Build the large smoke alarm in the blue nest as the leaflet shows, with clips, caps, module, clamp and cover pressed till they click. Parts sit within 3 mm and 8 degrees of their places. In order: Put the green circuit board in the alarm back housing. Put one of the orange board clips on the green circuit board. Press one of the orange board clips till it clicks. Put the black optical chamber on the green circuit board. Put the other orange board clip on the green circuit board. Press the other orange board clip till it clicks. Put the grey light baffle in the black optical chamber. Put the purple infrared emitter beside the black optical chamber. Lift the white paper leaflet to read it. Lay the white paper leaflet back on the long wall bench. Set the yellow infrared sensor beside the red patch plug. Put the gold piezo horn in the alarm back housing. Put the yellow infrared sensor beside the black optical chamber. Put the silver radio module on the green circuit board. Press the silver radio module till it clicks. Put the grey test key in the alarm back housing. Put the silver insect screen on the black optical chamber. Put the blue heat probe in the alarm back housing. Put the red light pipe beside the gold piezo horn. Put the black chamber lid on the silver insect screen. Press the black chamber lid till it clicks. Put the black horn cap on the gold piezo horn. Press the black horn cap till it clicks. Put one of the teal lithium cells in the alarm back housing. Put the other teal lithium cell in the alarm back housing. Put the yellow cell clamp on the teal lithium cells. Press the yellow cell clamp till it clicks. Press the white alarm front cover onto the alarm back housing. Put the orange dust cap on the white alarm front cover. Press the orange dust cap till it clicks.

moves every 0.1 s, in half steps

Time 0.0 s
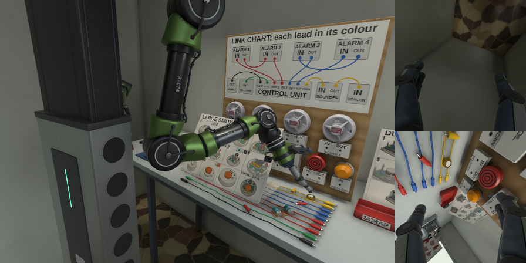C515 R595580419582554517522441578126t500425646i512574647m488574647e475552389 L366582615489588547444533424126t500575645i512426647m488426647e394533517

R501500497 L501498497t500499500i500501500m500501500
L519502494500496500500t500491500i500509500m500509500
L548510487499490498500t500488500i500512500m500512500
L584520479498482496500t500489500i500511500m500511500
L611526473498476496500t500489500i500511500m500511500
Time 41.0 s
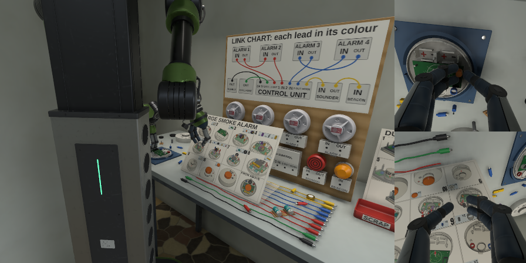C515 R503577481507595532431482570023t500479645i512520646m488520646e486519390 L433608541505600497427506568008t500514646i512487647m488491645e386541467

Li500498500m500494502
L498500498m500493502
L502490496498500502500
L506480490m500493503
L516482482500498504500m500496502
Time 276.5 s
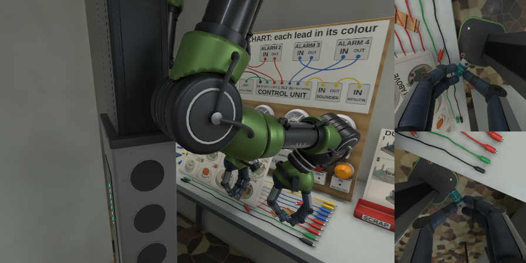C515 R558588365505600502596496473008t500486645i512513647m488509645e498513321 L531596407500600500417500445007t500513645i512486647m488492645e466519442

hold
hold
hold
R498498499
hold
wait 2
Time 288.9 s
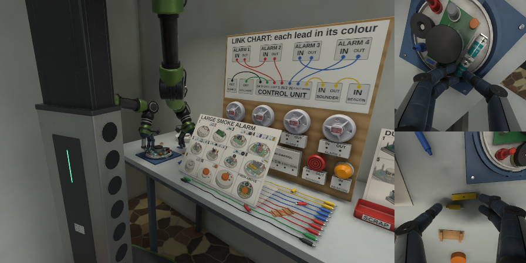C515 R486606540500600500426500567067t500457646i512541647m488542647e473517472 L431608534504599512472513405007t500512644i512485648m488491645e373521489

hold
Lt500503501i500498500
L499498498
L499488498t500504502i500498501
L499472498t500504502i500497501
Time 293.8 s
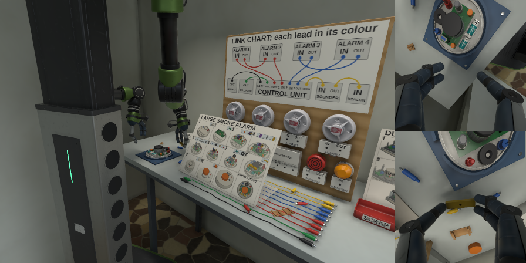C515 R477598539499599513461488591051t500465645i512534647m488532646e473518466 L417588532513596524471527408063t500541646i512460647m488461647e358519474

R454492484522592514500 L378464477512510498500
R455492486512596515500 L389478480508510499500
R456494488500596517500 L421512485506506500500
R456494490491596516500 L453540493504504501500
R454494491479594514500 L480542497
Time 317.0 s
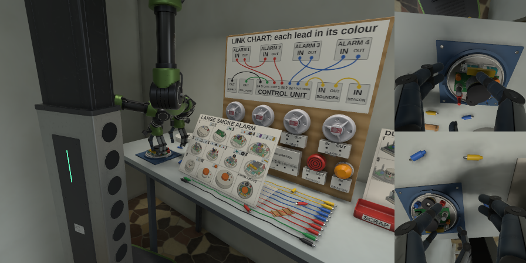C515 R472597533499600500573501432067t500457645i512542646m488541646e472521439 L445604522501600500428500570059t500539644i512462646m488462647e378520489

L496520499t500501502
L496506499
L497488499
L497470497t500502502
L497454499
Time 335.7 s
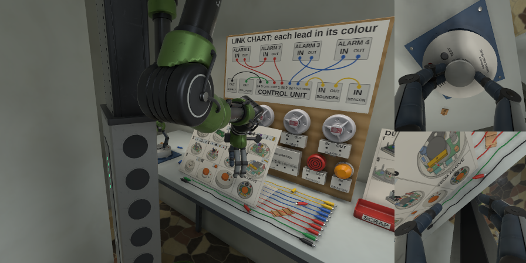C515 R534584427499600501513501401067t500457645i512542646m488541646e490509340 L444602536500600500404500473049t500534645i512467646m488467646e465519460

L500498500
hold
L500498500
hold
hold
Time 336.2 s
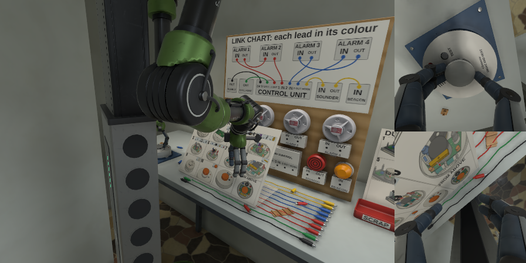C515 R534584427499600501513501401067t500457645i512542646m488541646e490509340 L444602536500600500404500473049t500534645i512467647m488467647e465519460

hold
hold
L499500502
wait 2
Lt500493499i500505499m500505499
Lt500498500i500502500m500502500
Lt500501500i500499500m500499500
Lt500502500i500498500m500498500
Lt500503500i500497500m500497500
Lt500504500i500496500m500496500
Lt500504500i500496500m500496500
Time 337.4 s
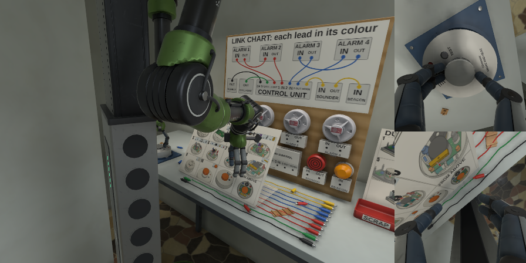C515 R534584428499600501513501401067t500457645i512542646m488541646e490509340 L444602537500600500404500473057t500538646i512463647m488464647e465519460

hold
Lt500502500m500498500
hold
L500498500
L500490500
L500478500
L499458497
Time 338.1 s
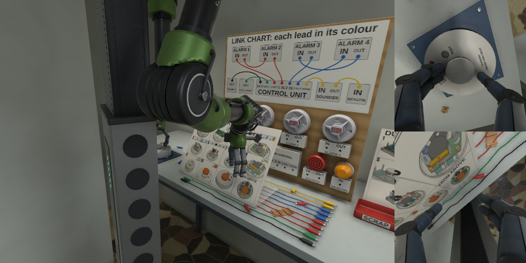C515 R534584428499600501513501401067t500457645i512542646m488541646e490509340 L444600537500600500404500473061t500540646i512461647m488462647e465519459

L499446497
L500456500
L500476500
hold
hold
hold
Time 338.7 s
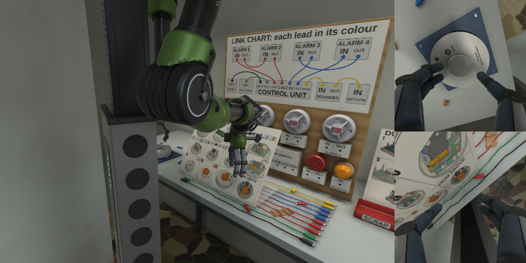C515 R534584427499600501513501401067t500457645i512542646m488541646e490509340 L444593537500600500404500473061t500540646i512461647m488462647e466519457

L517480510500510500500t500504500i500496500m500496500
L540464519500522500500t500506500i500494500m500494500
L570468535500540500500t500505500i500495500
L596484546500552500500
L618502559501564498500
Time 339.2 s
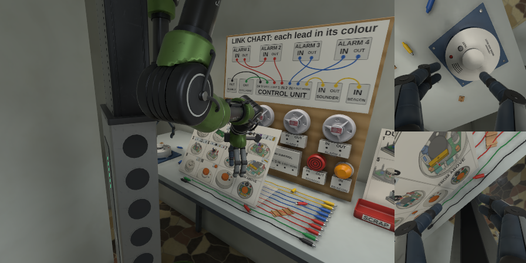C515 R534584427499600501513501401067t500457645i512542646m488541646e490509340 L454588542500600500400500493072t500545646i512456647m488456647e463519459

L633510566499572497500
L638514569499576497500
L641514568499576497500
L641514568499576497500
L643514569499576497500
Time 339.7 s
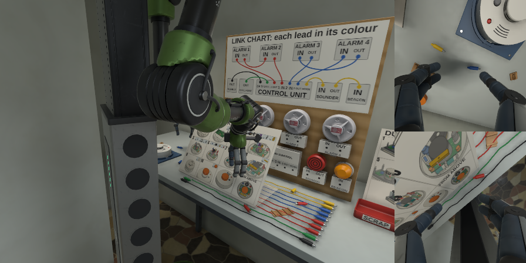C515 R534584428499600501513501401067t500457645i512542646m488541646e490509340 L484591557500600499412500547072t500545646i512456647m488456647e463521473

L643514569500578496500
L643514569500578496500
L640512570500576496500
L638514569501576498500
L633518566501572498500
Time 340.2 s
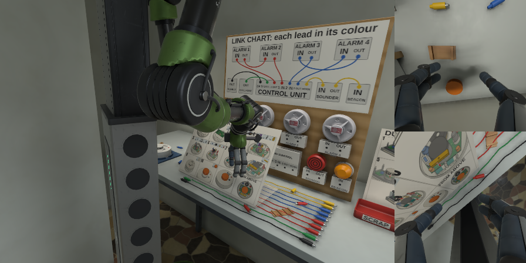C515 R534584428499600501513501401067t500457645i512542646m488541646e490509340 L515594573500600498452502588072t500545646i512456647m488456647e475519490

L623528560501568498500
L593546547500552496500
L562560533500536496500
L530548516
L510524506501508498500
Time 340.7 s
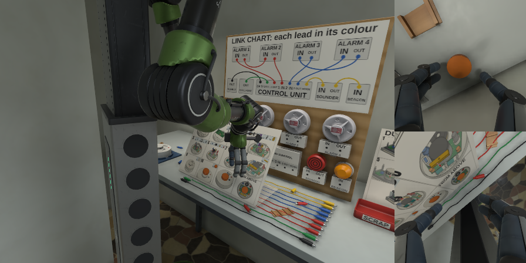C515 R534584428499600500513501401067t500457645i512542646m488541646e490509340 L535604583500600498487502599072t500545646i512456647m488456647e487513505

L500506500
hold
hold
hold
hold
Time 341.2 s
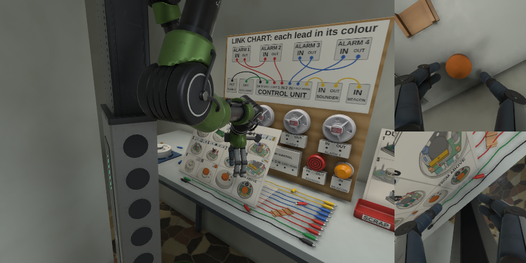C515 R534584428499600501513501401067t500457645i512542646m488541646e490509340 L535605583500600498488502599072t500545646i512456647m488456647e488513505

L500510496t500498500i500502500m500502500
L501522494t500490499i500507499m500507499
L501532494t500497500i500503500m500503500
L501534494t500488498i500510499m500510499
L499530495501500498500t500503500i500498500m500498500
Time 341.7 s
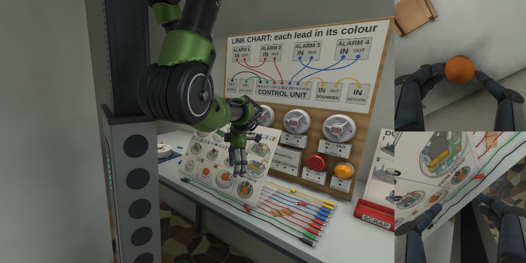C515 R534584428499600501513501401067t500457645i512542646m488541646e490509340 L535611582500600498488502599057t500537645i512463646m488463646e490512507

L499524497m500498500
L497516498
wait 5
L499498497
hold
hold
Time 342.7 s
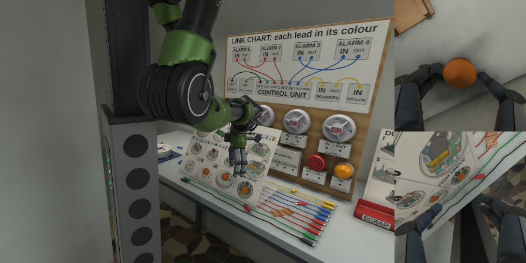C515 R534584428499600500513501401067t500457645i512542646m488541646e490509340 L535614582501600498488502599066t500542645i512458646m488459646e491511509

Lt500495500i500505500m500505500
hold
Lt500495500i500505500m500505500
L499498497t500495500i500505500m500505500
Lt500495500i500505500m500505500
Lt500499500i500501500m500500501
Lt500497500i500502500m500502500
Lt500496500m500503500
L498496499t500495499i500503500m500504499
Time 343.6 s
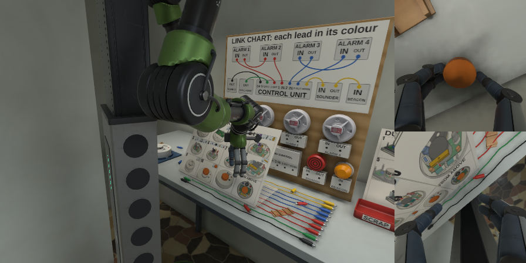C515 R534584428499600501513501401067t500457645i512542646m488541646e490509340 L535614582501600498488502599055t500536646i512464646m488464647e491511508

L498490499i500504500m500504499
L498482499
L498474499
L499466497
L498456499
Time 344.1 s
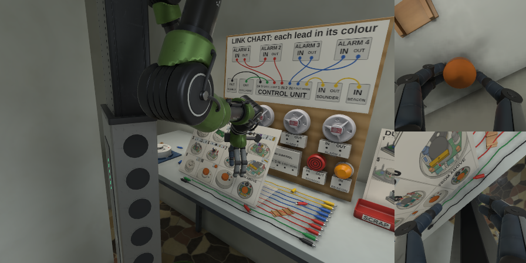C515 R534584428499600500513501401067t500457645i512542646m488541646e490509340 L535609582501600498488502599054t500536645i512464647m488465646e489513506

L499460497
hold
L498490499
hold
hold
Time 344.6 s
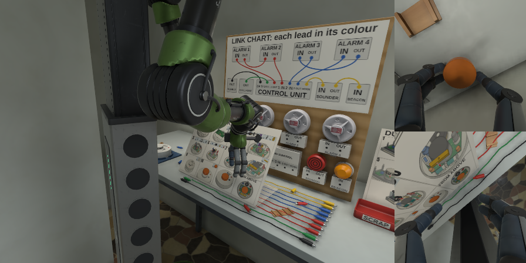C515 R534584428499600500513501401067t500457645i512542646m488541646e490509340 L535605582501600498488502599054t500536645i512464647m488465646e487514504

hold
L486478492500494500500
L472460485500486500500
L445454472500472500500
L420462459499460502500
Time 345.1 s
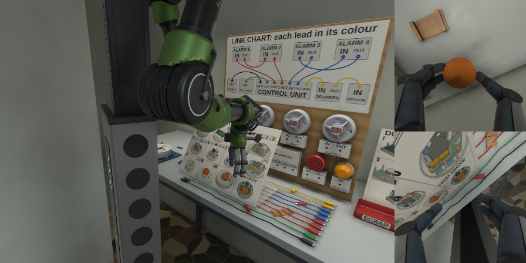C515 R534584428499600500513501401067t500457645i512542646m488541646e490509340 L529599579501600498477502597054t500536645i512464647m488465646e483516499

L392474447499448502500
L376480439499442502500
L365484433499436502500
L361486433499434502500
L359486432499432502500
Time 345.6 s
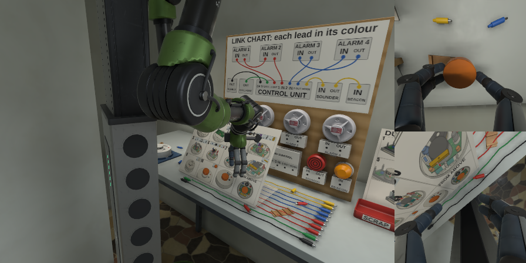C515 R534584428499600501513501401067t500457645i512542646m488541646e490509340 L502595565502600498437502577054t500536645i512464647m488465646e469520483

L359486432498432503500
L360486430498432503500
L359486432498432503500
L359486432497432501500
L359486432497432501500
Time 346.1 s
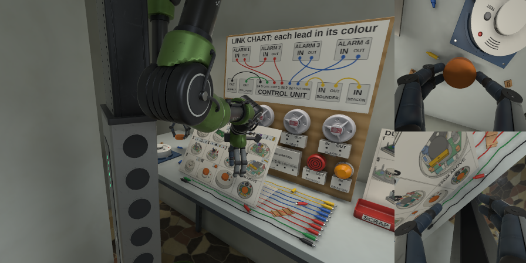C515 R534584428499600501513501401067t500457645i512542646m488541646e490509340 L471592550503600498407503536054t500536645i512464647m488465646e461520466

L365488433499434502500
L373492435498438503500
L390502446498446503500
L409516457498456503500
L439534470499470502500
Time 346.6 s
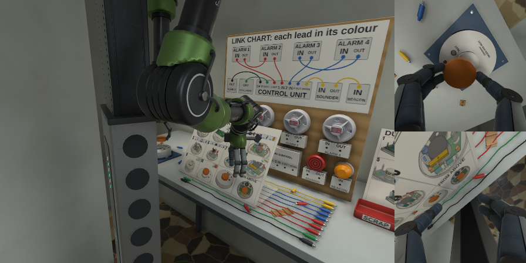C515 R534584427499600501513501401067t500457645i512542646m488541646e490509340 L447592538503600498400503495054t500536645i512464647m488465646e465519455

L465544484499484502500
L487534495
hold
hold
hold
hold
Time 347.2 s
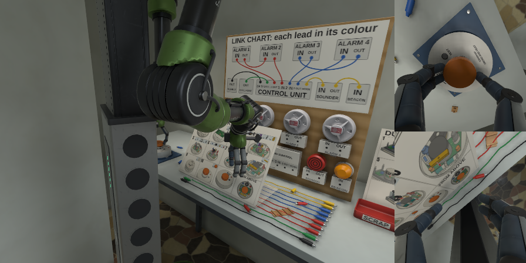C515 R534584427499600501513501401067t500457645i512542646m488541646e490509340 L444597536503600498400502490054t500536645i512464647m488465646e466519456

L498502499502500501500
L500506500
L500512500
L500516500
L500520500
